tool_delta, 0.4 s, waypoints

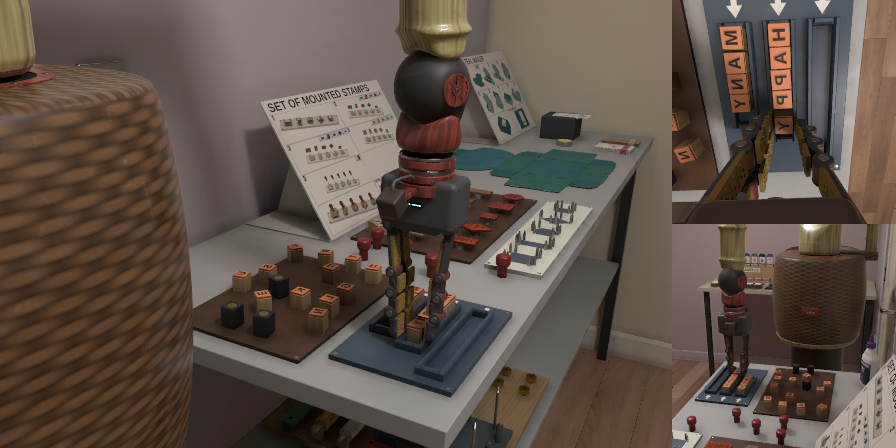R 101 359 713, -1 100 0, 86 1 -51, 27. Camera 395, 0 32 95, 100 -1 0

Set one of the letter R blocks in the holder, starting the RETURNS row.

R500500485
